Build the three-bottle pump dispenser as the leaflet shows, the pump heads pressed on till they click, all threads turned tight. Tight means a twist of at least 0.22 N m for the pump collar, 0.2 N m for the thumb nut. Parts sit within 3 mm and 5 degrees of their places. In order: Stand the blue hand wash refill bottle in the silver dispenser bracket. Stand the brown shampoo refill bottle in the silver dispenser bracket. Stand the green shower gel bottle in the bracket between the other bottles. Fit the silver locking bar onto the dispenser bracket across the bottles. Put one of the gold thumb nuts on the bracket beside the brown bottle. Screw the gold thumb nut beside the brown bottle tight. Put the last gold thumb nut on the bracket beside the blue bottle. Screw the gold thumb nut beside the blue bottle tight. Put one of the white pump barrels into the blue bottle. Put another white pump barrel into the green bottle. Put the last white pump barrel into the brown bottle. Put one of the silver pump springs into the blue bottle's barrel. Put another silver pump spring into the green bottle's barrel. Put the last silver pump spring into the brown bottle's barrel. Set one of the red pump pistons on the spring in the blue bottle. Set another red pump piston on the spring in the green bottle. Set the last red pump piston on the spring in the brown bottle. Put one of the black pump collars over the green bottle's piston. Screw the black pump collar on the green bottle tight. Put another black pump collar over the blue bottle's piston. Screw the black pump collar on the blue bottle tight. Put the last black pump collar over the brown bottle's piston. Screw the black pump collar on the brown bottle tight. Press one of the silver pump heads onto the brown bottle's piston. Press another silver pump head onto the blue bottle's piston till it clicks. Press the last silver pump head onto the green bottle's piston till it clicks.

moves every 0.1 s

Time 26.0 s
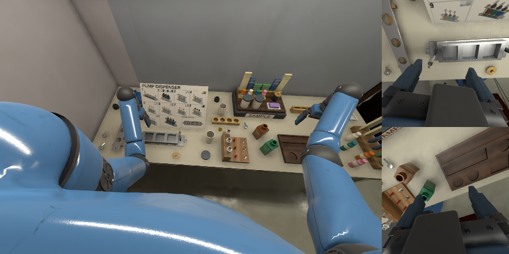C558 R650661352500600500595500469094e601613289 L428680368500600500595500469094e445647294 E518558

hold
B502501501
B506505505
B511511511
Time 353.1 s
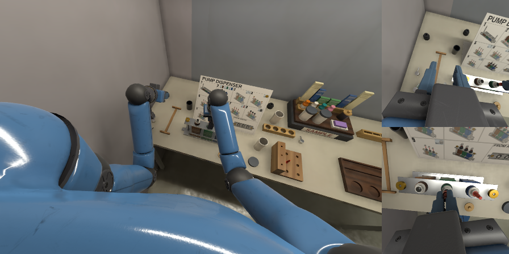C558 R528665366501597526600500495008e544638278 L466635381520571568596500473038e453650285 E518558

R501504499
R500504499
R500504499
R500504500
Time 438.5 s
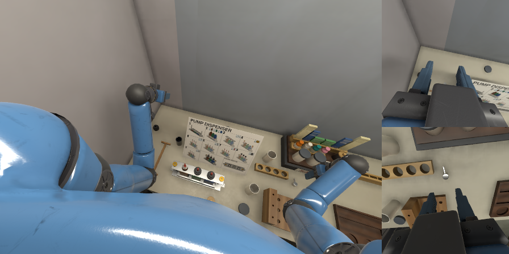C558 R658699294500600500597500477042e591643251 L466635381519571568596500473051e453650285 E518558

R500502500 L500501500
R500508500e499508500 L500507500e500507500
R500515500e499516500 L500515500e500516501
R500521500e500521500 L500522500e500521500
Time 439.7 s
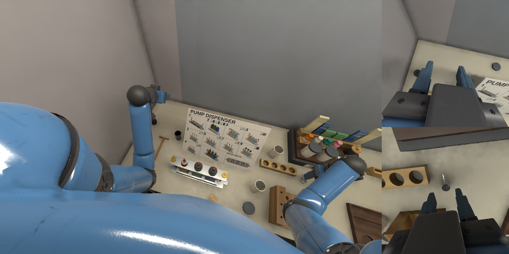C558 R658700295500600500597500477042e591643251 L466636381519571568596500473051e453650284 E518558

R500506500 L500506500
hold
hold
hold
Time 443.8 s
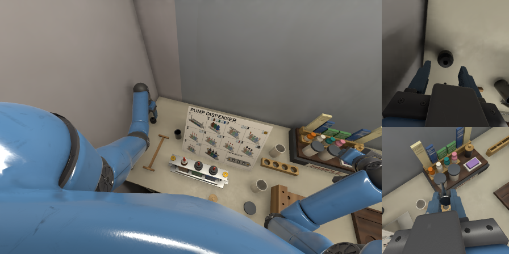C558 R651635302548571552573500432023e575650241 L435698394501600500596499472060e445636315 E518558

L500510499
L501521499500500501500
L500525499
L500523500
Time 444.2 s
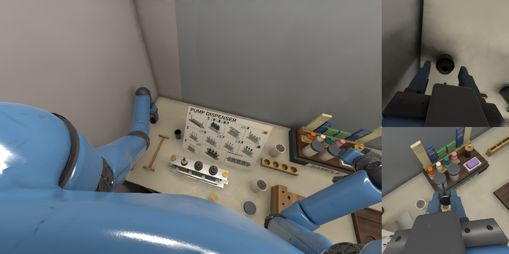C558 R651635302548571552573500432023e575650241 L435707394500600500596500472060e445635316 E518558

L500519500
L500515500501500500476
L500508500
L500503500500500500500
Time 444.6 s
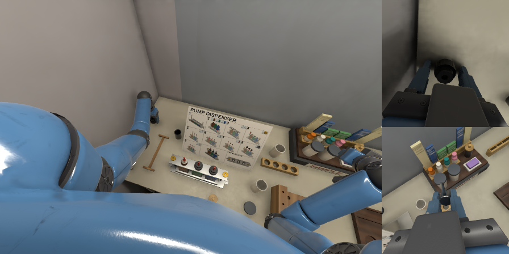C558 R651635302548571552573500432023e575650241 L435712394500600500596500472057e445634317 E518558

hold
hold
hold
hold
L500499499500500500494
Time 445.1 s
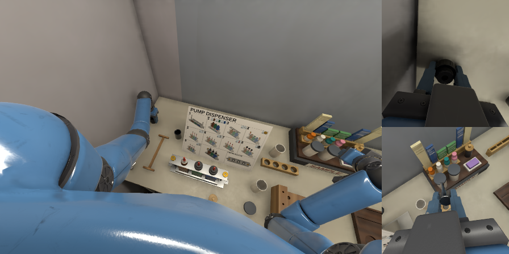C558 R651635302548571552573500432023e575650241 L435712394500600500596500472040e445634317 E518558

hold
L500500500
hold
hold
L505488497
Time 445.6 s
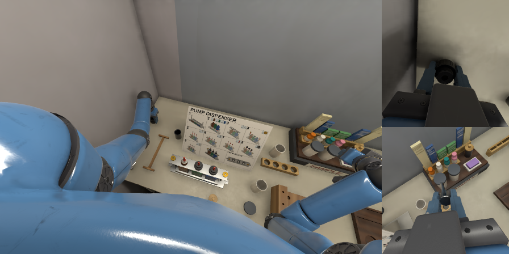C558 R651635302548571552573500432023e575650241 L435712394500600500596500472040e445634317 E518558

L513476494
L525474488
L536477482
L542479479500501500500
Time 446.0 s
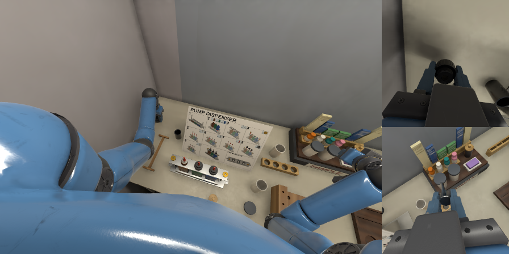C558 R651635302548571552573500432023e575650242 L448701388499600501596501472040e450640309 E518558

L544481479500501499500
L544483480
L543483480
L541484481
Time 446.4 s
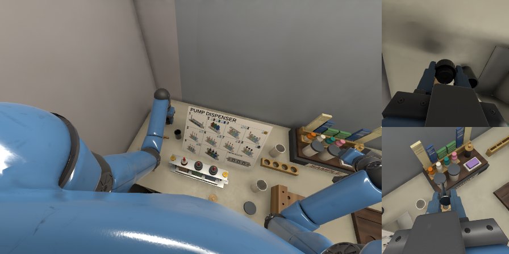C558 R651635302548571552573500432023e575650241 L467693379500600501596500471040e456644301 E518558

L537486482
L528489486500501500500
L519493491
L509497496
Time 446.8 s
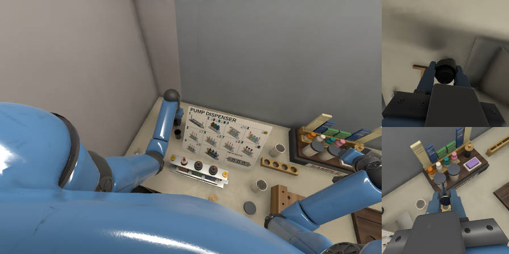C558 R651635302548571552573500432023e575650242 L478689374500600501595501470040e460646297 E518558

L503499499
L500500500
hold
hold
R500495499e501496500 L500495500e500496500
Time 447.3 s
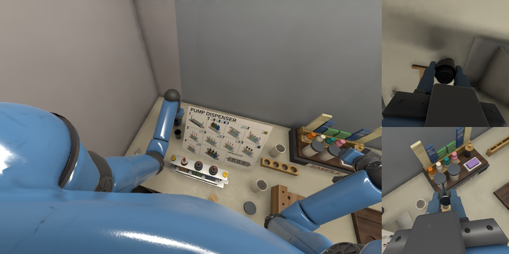C558 R651635302548571552573500432023e575650241 L478689374500600501595500470040e461646297 E518558

R500488500e501489500 L500488500e500489500
R500481500e501482500 L500481500e500482500
R500476500e502479501 L499476500e500479501
R500474499e503478502 L499475500e500479501
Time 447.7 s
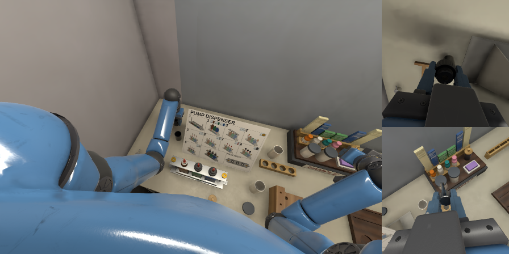C558 R651634302548571552573500432023e576650242 L478688374500600501595500470040e460646297 E518558

R500476499e502479501 L500477499e500479501
R500480500e500480500 L500480499e500480500
R500481500e499480500 L500481500e500480500
R499480500e500480500 L500480500e500480500
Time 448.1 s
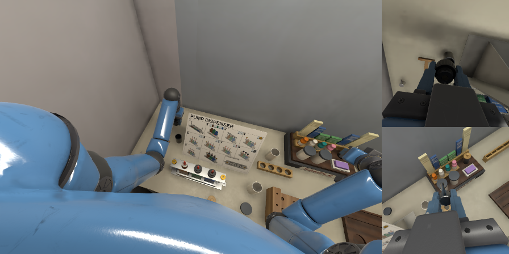C558 R651633302548571552573500432023e576650242 L478687374500600501595500470040e460646297 E518558

R499479500e500480500 L500480500e500480500
R500482500e498481499 L500483500e500480500
R500488500e495483497 L500488500e499482499
hold
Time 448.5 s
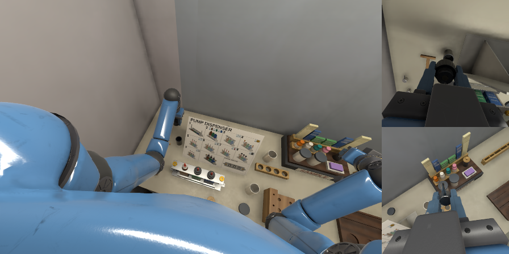C558 R651634302548571552573500432023e575650242 L478689374500600501595500470040e461646297 E518558

hold
hold
hold
L500499500
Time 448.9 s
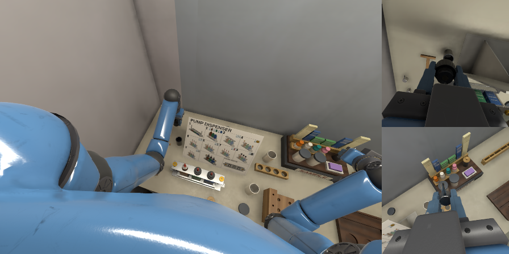C558 R650635302548571552573500432023e575650241 L478689374500600501595500470040e460646297 E518558

B498500500
B491503500
B478507500
B465511500
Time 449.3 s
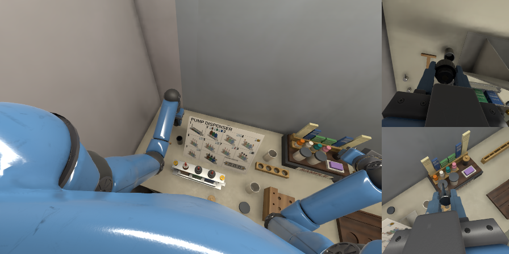C559 R650636302548571551573500432023e573650239 L477689373499600500595501470040e459646295 E518558

B454513500
L495496493501500499500 B447515500
R497496494501500500500 L497497495 B443517500
B444517500
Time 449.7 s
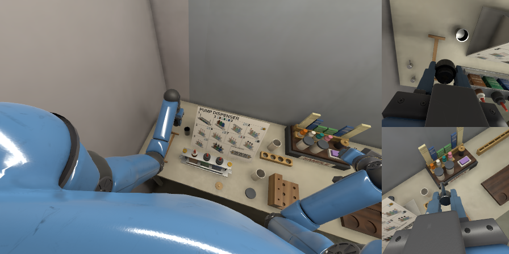C558 R651635302548571552573500432023e576650242 L478689374500600501595500470040e461646297 E518558

B448516499
B455513499
B465510500
B477507500
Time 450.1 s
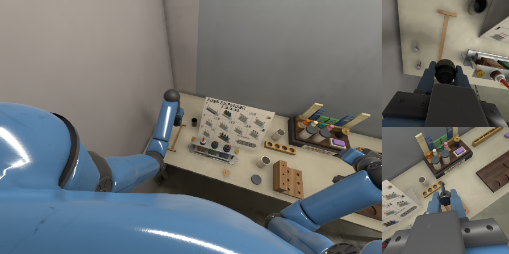C558 R651634303548571552573500432023e576650243 L478689374501600501595500470040e461646298 E518558

B489503500
hold
hold
hold
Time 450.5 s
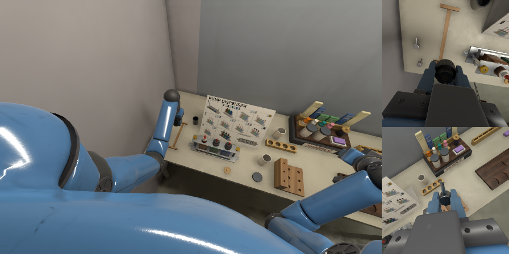C558 R651635302548571552573500432023e575650242 L478689374500600501595500470040e460646297 E518558

hold
hold
hold
hold
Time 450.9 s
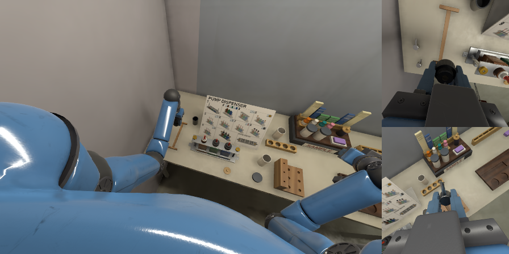C558 R651635302548571552573500432023e575650242 L478689374500600501595500470040e461646297 E518558

hold
hold
L512499495
L523496488
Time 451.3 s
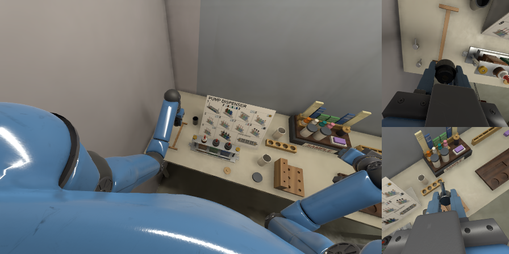C558 R651635302548571552573500432023e575650241 L480689373500600501595500470040e461646296 E518558

L532493483
L538492480
L541493480
L542495481
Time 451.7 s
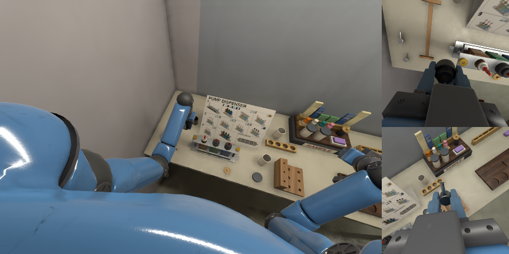C558 R651635302548571552573500432023e575650242 L496686365500600501595501470040e466647293 E518558

L542496482
L542497482
L538500482
L533503484
